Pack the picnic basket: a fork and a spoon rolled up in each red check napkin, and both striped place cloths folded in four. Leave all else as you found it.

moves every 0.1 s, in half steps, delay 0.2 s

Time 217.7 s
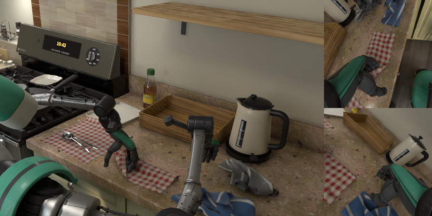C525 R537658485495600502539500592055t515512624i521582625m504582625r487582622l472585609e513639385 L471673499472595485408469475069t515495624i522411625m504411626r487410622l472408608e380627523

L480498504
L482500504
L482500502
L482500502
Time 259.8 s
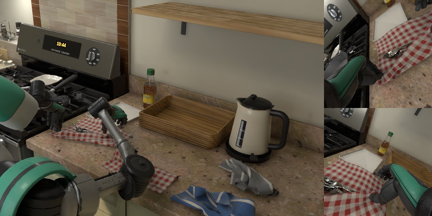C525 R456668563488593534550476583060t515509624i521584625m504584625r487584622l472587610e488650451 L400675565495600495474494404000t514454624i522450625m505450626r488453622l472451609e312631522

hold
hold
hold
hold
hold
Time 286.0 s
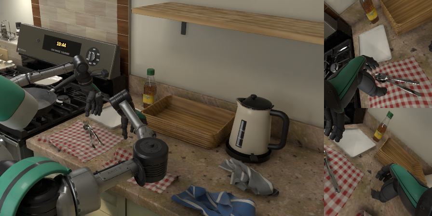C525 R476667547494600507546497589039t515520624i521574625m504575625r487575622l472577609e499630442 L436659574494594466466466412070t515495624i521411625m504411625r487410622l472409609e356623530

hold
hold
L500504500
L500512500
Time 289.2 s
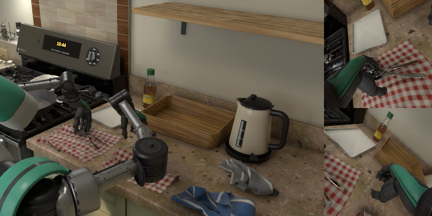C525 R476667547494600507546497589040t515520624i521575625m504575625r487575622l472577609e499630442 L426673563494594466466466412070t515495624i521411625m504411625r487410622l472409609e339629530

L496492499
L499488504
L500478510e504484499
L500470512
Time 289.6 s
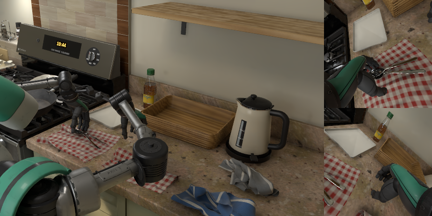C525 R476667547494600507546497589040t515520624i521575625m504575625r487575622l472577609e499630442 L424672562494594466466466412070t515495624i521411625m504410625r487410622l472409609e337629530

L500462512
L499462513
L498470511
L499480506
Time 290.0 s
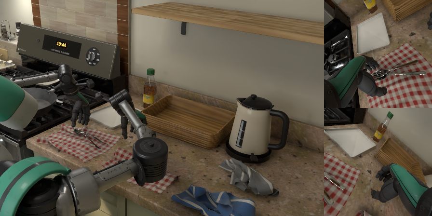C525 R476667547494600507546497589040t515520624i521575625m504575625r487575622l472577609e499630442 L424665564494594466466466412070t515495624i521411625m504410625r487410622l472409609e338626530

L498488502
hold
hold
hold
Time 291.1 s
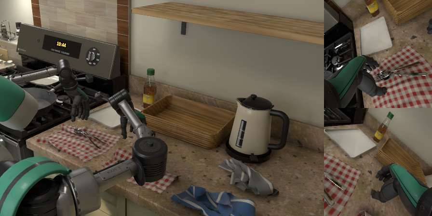C525 R475667548494600507546497589040t515520624i521575625m504575625r487575622l472577609e498630443 L423662567495595468464469412066t515492624i521412625m504411625r487412622l472411609e338625530

R457502527m500501500r500501500 L474510552523518485500t500496500i500505500m500505500r500505500l500504500
R459502527 L472510553525516485500t500497500r500505500l500505500
R462504526 L474510550524516487500t500496500i500505500m500505500r500505500
R470508521 L481516539518514488500t500496500i500505500m500505500r500505500l500504500
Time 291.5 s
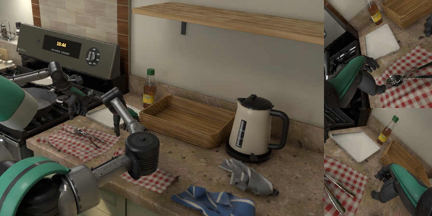C525 R467668554494600507545497589041t515519624i521575625m504575625r487575622l472577609e492629450 L419664578501599484452486414057t515488624i521417625m504415625r487417622l472415609e329628529

R479516515 L487526527513508491500m500505500
R489522506 L493532514507504496500i500502500m500501500l500502500
R496526501 L499536504t500491499i500505500m500502500e491506496
R502526500 L500536500t500499500i500501500e498504498
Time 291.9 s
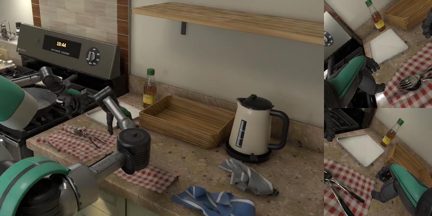C525 R461670559494600506545497589041t515519624i521575625m504576625r487576622l472577609e487630455 L415668588509600497443502418045t515483624i521423625m504422625r487424622l472421609e323632527

R502526500 L500532498t500496500i500503500m500502500e498506498
R500520498 L500526498t500504500i500498500
R500516498 L500518498
R500510500 L500512500t500503500
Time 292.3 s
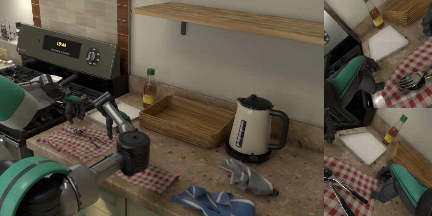C525 R460675559494600507545497589041t515519624i521575625m504576625r487576622l472577609e487632455 L414675588509600498442503418039t515479624i521426625m504424625r487424622l472422609e322633526

R500510500 L500510500
R500508500 L500510498
hold
R500508500500500500500
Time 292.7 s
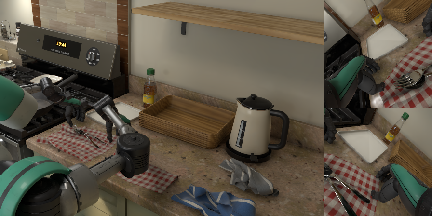C525 R460678559494600507546497589041t515519624i521575625m504576625r487576622l472577609e487633455 L414678588509600498442503418042t515482624i521424625m504425625r487424622l472422609e322634526

Rt500499501m499500500 L500510502
Lt500502501
Rt500498501
R500508502
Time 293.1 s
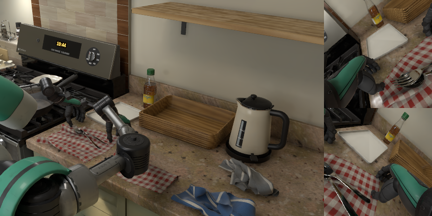C525 R460678559494600507546496589040t515520624i521575625m504576625r487576622l472577609e487633455 L414678588509600498442503418041t515481624i521424625m504425625r487424622l472422609e322634526

Rt500497500
Lt500502500
Rt500497500
Rt500498500r500499500 Li500501500r500501500
Rt500499500m501499500 Lt500501500m500501500l500501500
Rl500499500 Lm500500501l501500500
Rt500501500r500495500l500496500 Lt500499500i500501500m500500501r500504500l500505500
Rt501510499i500495500m500498500l500495500 Lt501493499i500504499m500502499r500505500l500506500
Rt501518497i500490499m500496499r500496500 Lt501485498i500508499m500504499r500505500
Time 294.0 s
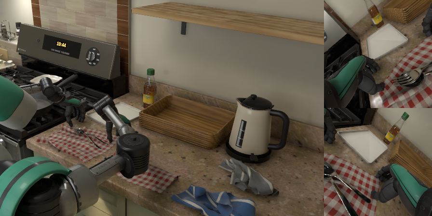C525 R460678559494600507546496589040t515519624i521575625m504575625r487575622l472577609e487633455 L414678588509600498442503418041t515481624i521425625m504425625r487425622l473423609e322634526

Rt502521495i500489498m500494499r500497500l500497500 Lt502481496i500510498m500505498
Rt501513497i500492498m500494499r500496500l500496500 Lt501486497m500505499r500503500l500502500
Rt500502500i500497499m500496500r500495500l501495500 Lt499511502i500495501m500500501r500496500l500497500
Rt498482504i500509502m499504502r500504500l501504500 Lm500499502r500496500l500496500
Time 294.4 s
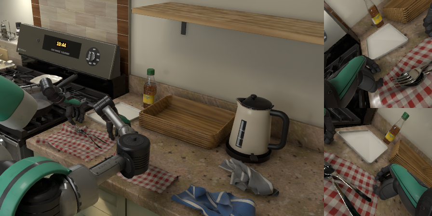C525 R460679559494600507546496589014t517538621i521564624m504570624r487569622l472572609e487634455 L415678588509600498442504418019t516465621i521435624m504428624r487431622l472428609e322634526

Rt498485504i500507502m499504503r500503500l500502500 Lt499512503i500495501m500500502r500498500l500498500
R500504500t499488502i500506501m499505502r500504500l500504500 Lt499507502m500500502
Rt500496501i500501500r500499500l500499500 Li501500500m500500501
Ri500499500m500500501 Lt500501500m500501500r500505500l500505500
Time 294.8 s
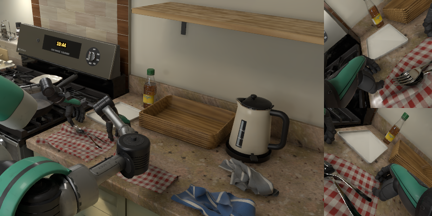C525 R460678559494600508545496589028t515527624i521570625m504570625r487570622l472572609e487633455 L414678588509600499442504418031t515475624i521429625m504428625r487428622l472426609e322634526

Rt500500501i500500501r500496500l500497500 Lt500494499i500502500m500502499r500505500l500506500
Rt500505500i500498500m501499500r500496500l500496500 Lt501489498i499505499m500503499
Rt501511498i500495499m500497499r500496500l500496500 L500510500t501483496i499508498m500505498
Rm500497499r500497500l500496500 Li500507499m500505499r500501500
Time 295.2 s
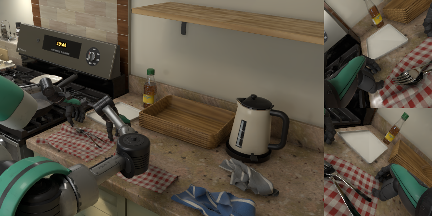C525 R460678559494600508546496589029t515526624i521570626m504570626r487568622l472570609e487633455 L414678588509600498442504418028t515473624i521430625m504429625r487433622l472431609e322634526

Rt500504499r500497500 Lt499510502i500497501m500501501r500497500l500497500
Rt499498500i500500501l500498500 Lt499513504m500498502r500499500l500499500
Rt499498501 Lt499510503i500496501r500501500
Rl500499500 Lt500499500i500502500m500499500r500504500l500504500
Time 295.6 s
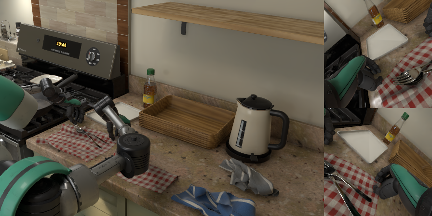C525 R460678559494600508546496589016t516535623i521565625m504567624r487564622l472566609e487634455 L415678589509600499442504418018t516466622i521434625m504432624r487432622l472431609e322634526

Rt500499501m500499501r500499500l500499500 L500508500t500494499i500505499
Rr500498500l500498500 Lm500501500
Rt500501500i500498499m500498500 Lt501488497i500506499m500503500
Rr500498500l500498500 Lt501486495i500507498m500505499r500501500
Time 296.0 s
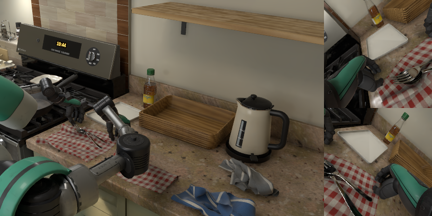C525 R460678559494600508546496589017t515534623i521566626m504566624r487563622l472565609e487634455 L414678588509600498442504418019t516467623i521435624m504431624r487436622l472434609e322634526

R500506500t500503499i500497499m500498500 Lt502485494i500509498m500506499r500502500l500501500
Rt500507498i500496499m500498500 Lt501489495i500507498m500506499r500502500l500502500
Rt501511497i500494499m500497500 L500506500t501494498r500499500l501500500
R500504500i500495499 Lt500498500i500504499r500499500l500499500
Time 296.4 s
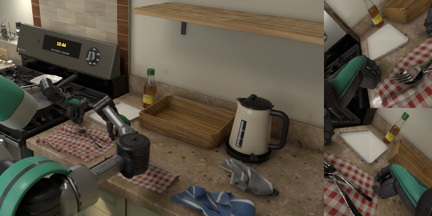C525 R460678559494600508546496589013t516536623i521563625m504564624r488560622l472562609e487634455 L415678588509600499442504418000t517452619i521442623m504436623r487437622l472435609e322634526

Rt501509497i500495499m500497500r500499500l500499500 Lt500503502i500501500m500500501r500501500l500501500
Rt500507498i500495499m500497500r500498500l500498500 Lt500500501i500503500m500500501
R500504500t501509496i500494498m500496499l500498500 Lt499507503i500498501m500498502r500503500l500504500
Rt501510496i499493498r500498500l500498500 Lt500504502i500500501m500499502
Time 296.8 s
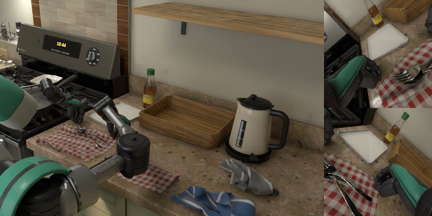C525 R460679559494600507546496589000t516545620i521558624m504560623r488560622l472562609e487634455 L415678589509600499442504418000t516454620i521442624m504438623r487437621l472435609e322634526

Rt501509497m500498500r500498500l500498500 Lt501495498i500504499m500502501
Rt501507497i499494498 Lt502486494i499508497m500504500
Rt501505498r500497500l501498500 Lt501488495
Rt500503499i500495499m500499501 Lt500497499i500504499m500502500
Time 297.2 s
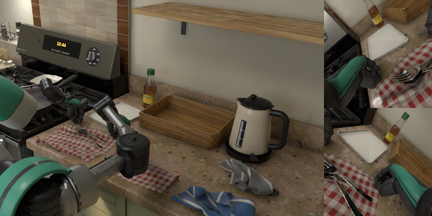C525 R460679559494600507545496589000t516546621i521559624m504557623r487558622l472559609e487634455 L415678589509600499442504418000t516455621i521444624m504438624r487440621l472439609e322634526

Rt501504498i500494498 Lt500506502i500500501m500498501r500502500l500502500
Rt501508497i500492498m500498500l500499500 Lt500509503i501498501m500497502
Rr500499500 Lt500506503i500499501
Rt501508497 Lt501495499i500503499m500500501
Rt501507498r500499500l500499500 Lt502485494i499508497m500503500
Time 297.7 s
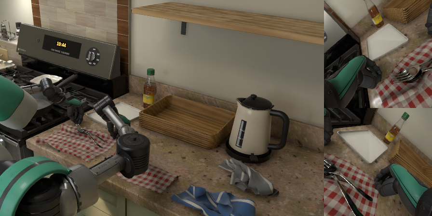C525 R460679559494600507545496589000t516545621i521558624m504556624r487555622l473557609e487634455 L415678589509600499442504418000t515457622i521443625m504440624r487441621l472440609e322634526

Rt500506498i500494498
Rt501509496i500492497 Lt501492497i500506498r500503500l500502500
Rt502518491i499486495m500495498r500499500l500499500 Lt502485493i500511496m500504499
Rt502520490i499485494 Lt503482491i500512495m500504499
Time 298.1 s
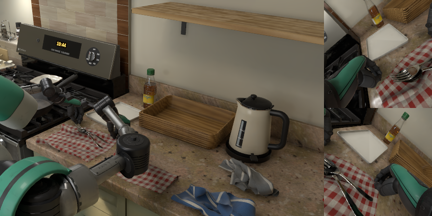C525 R460679559494600508545496589000t516545621i521558625m504556624r487554622l472556609e487634455 L415678589509600499442504418000t515453621i520444624m504442623r487442621l472441609e322634526

L500506500t503482491i499513495m500504499r500502500l500501500
Rt502520490i499485494 Lt504483491l500501500
Rm501496499r500499500 Lt503487493i499512495l500502500
R500504502l500499500 Lt500508504i500502501m500501502r500503500l500504500
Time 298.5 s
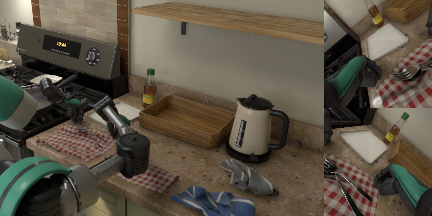C525 R460678559494600508546496589000t516547621i522558625m504554623r487554622l472555609e487634455 L415678589509600498442504418000t515450620i521444624m504444623r487445621l472443609e322634526

Rt502520489i498484494m501495498 Li500501501r500503500
Li500502501m500502502
Li500503500m500503501
Li500504500m500503501
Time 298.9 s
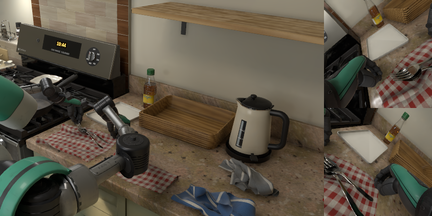C525 R460678559494600508545496589000t516547621i521558625m504554624r487553622l472554609e487634455 L415678589509600499442504418000t514457623i521445626m504445624r487448621l472447609e322634526

Rt503521489r500499500 Lt501495498i499504499m500501500
Lt502483493i499510496m500503498
Lt504472487i498516493m500506497
Rm500495498 Lt505472486i498516492m501507497
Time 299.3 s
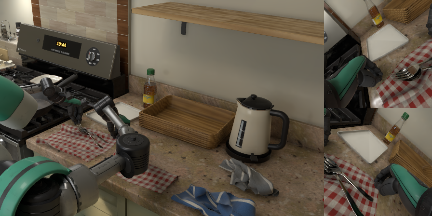C525 R460678559494600508545496589000t516547621i520558625m504554624r487552622l472554609e487634455 L415678589509600499442504418000t514457623i521448626m504447625r487449621l472447609e322634526

Ri500483493
Rl500499500 Li499517492m501507497
hold
hold
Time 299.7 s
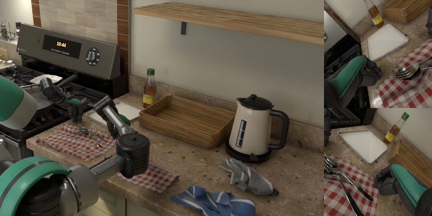C525 R460678559494600508546496589000t517547621i522558625m504553624r488552622l472554609e487634455 L415678589509600499442504418000t514451622i523448625m505448624r487449621l472447609e322634526

Lt505485492i502513495m500504498
Lt504494496i504508497m500502499
Lt502502500i503503500m499499501
Lt501504500i501501500
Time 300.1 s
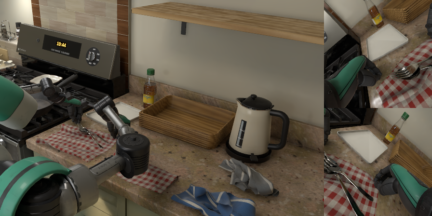C525 R461678559494600508546496589000t517547621i523558625m504553624r488552622l472553609e487634455 L415678589509600499442504418000t513452622i520447626m504447624r487449621l472447609e322634526

hold
Lt501501500
R500502500 L498506500
R500500500 L498504498m500499501
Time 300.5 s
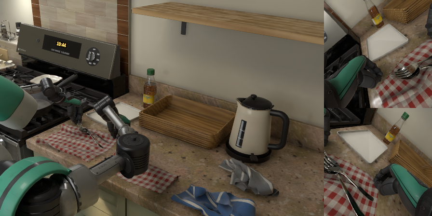C525 R461678559494600508546496589000t517547621i523558625m504553624r488552622l472553609e487634455 L415678589509600499442504418000t513456622i522448626m503448624r487449621l472447609e322634526

R500494500 L498498498
R498486498 L498490498
R498482498 L498484498
R499480496 L498480498t501499500m501500500
R500482498 L497484496
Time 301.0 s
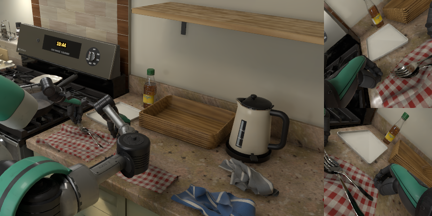C525 R460677559494600507546497589000t517547621i523558625m504553624r488552622l472553609e487633455 L415677589509600498442503418000t513456622i522448626m503447625r487449621l472447609e322634526

R500486498 L500488498
L500492500i499501499
R500498500 Lm500501499
hold
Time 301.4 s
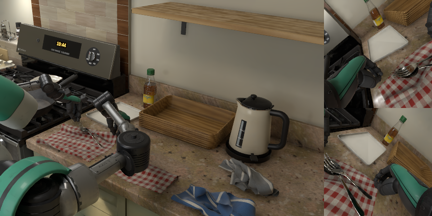C525 R460674559494600507545496589000t517547621i523558625m504553624r488552622l472553609e487631455 L414674588509600498442503418000t513456622i522447626m504446625r487449621l472447609e322633526

Li500502500
Lt502499500
hold
hold
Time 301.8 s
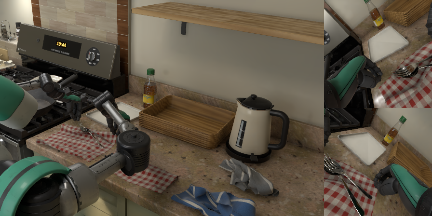C525 R460674559494600507545496589000t517547621i523558625m504553624r488552622l472553609e487631455 L414674588509600498442503418000t513456622i521447626m504447625r487449621l472447609e322633526

hold
hold
hold
hold
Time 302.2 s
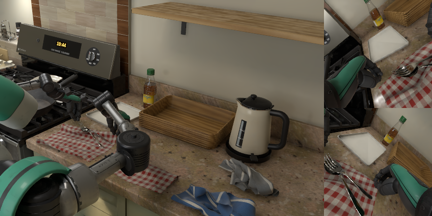C525 R460674559494600507545496589000t517547621i523558625m504553624r488552622l472553609e487631455 L414674588509600498442503418000t514456622i522448626m504447625r487449621l472447609e322633526

hold
hold
hold
hold
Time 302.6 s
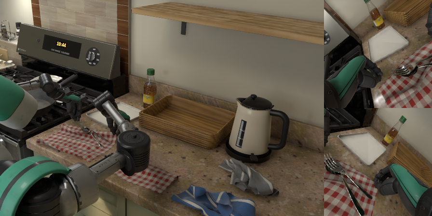C525 R460674559494600507546496589000t517547621i523558625m504553624r488552622l472553609e487631455 L414674588509600498442503418000t514456622i522448626m504447625r487449621l472447609e322633526

hold
Li499502499
hold
hold
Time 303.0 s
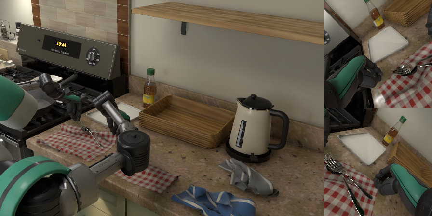C525 R460674559494600507546496589000t517547621i523558625m504553624r488552622l472553609e487631455 L414674588509600498442503418000t514456622i522448626m504447625r487449621l472447609e322633526

hold
hold
hold
hold
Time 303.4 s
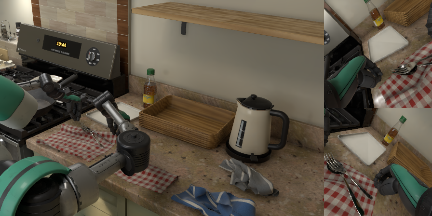C525 R460674559494600507546496589000t517547621i523558625m504553624r488552622l472553609e487631455 L414674588509600498442503418000t514456622i521448626m504447625r487449621l472447609e322633526

hold
hold
hold
hold
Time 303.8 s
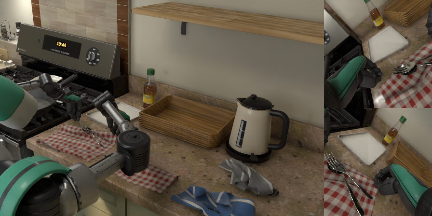C525 R460674559494600507546496589000t517547621i523558625m504553624r488552622l472553609e487631455 L414674588509600498442503418000t514456622i521448626m504447625r487449621l472447609e322633526

hold
hold
hold
hold
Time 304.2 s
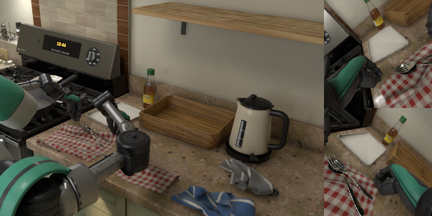C525 R460674559494600507546496589000t517547621i523558625m504553624r488552622l472553609e487631455 L414674588509600498442503418000t514456622i521448626m504447625r487449621l472447609e322633526

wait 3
Li500501500
Lt501499500
hold
Li500502499
hold
hold
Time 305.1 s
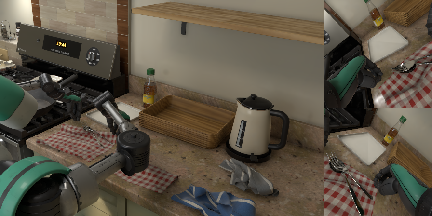C525 R460674559494600507546496589000t517547621i523558625m504553624r488552622l472553609e487631455 L414674588509600498442503418000t514456623i521447626m504447625r487449621l472447609e322633526

hold
hold
hold
hold
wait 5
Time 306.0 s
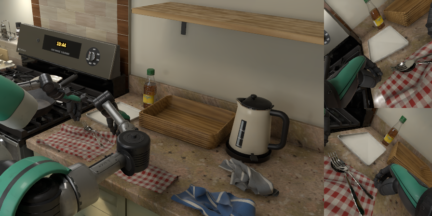C525 R460674559494600507546496589000t517547621i523558625m504553624r488552622l472553609e487631455 L414674588509600498442503418000t514456622i521447626m504447625r487449621l472447609e322633526

hold
hold
Lt502498500
hold
hold
Lm500501500
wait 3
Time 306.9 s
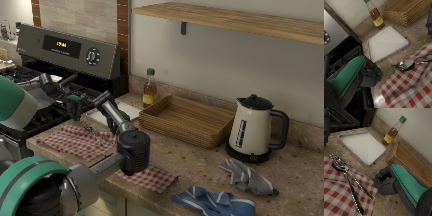C525 R460674559494600507546496589000t517547621i523558625m504553624r488552622l472553609e487631455 L414674588509600498442503418000t514455623i521447626m504446625r487449621l472447609e322633526

hold
hold
hold
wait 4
Lt501499500
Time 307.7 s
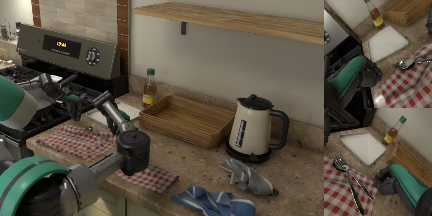C525 R460674559494600507546496589000t517547621i523558625m504553624r488552622l472553609e487631455 L414674588509600498442503418000t514455623i521447626m504447625r487449621l472447609e322633526

hold
hold
hold
hold
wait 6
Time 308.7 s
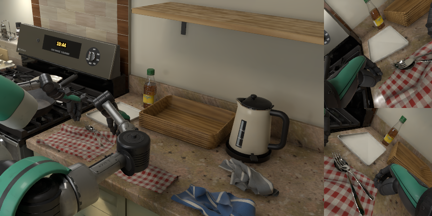C525 R460674559494600507546496589000t517547621i523558625m504553624r488552622l472553609e487631455 L414674588509600498442503418000t514456623i521447626m504447625r487449621l472447609e322633526

hold
hold
hold
hold
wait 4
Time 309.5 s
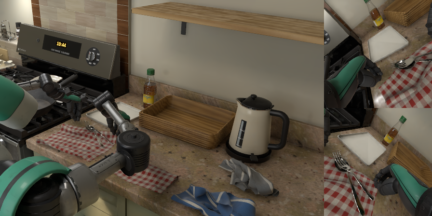C525 R460674559494600507546496589000t517547621i523558625m504553624r488552622l472553609e487631455 L414674588509600498442503418000t514456623i521447626m504447625r487449621l472447609e322633526

hold
hold
hold
hold
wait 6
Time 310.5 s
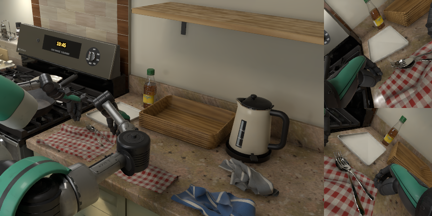C525 R460674559494600507546496589000t517547621i523558625m504553624r488552622l472553609e487631455 L414674588509600498442503418000t514456623i521447626m504447625r487449621l472447609e322633526

hold
hold
hold
hold
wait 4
